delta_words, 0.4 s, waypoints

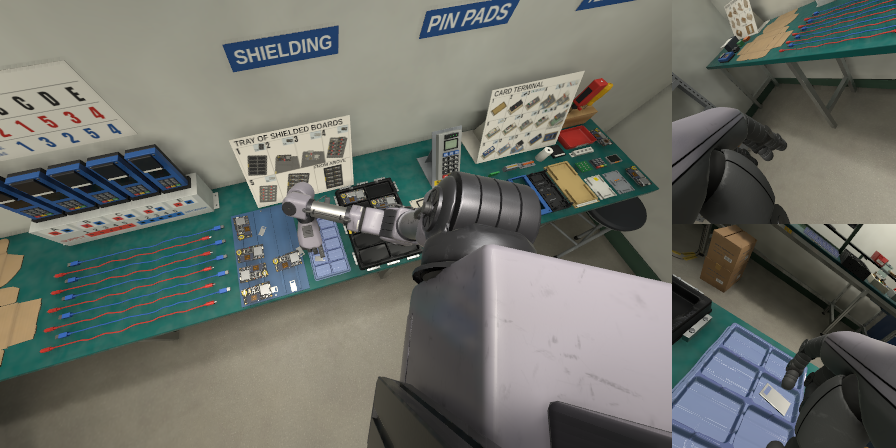R -68 859 299, 4 100 0, 19 -1 -98, 30, tips 16 15 109, 24 77 110, 5 44 74, -11 40 66, -27 38 59. L -222 706 -375, 0 100 0, 97 0 -24, 96, tips 15 12 123, 26 -105 124, 5 -106 125, -16 -106 122, -40 -102 103. Base. Head -76 66. Camera 900, 0 91 41, 100 0 0

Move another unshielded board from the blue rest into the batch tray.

R left 116 down 9 near 54 ccw 1 tipleft 2 open 1t500500500i500500500m500500500r500500500l500500500 L right 0 tipaway 0 B500500500 E500500
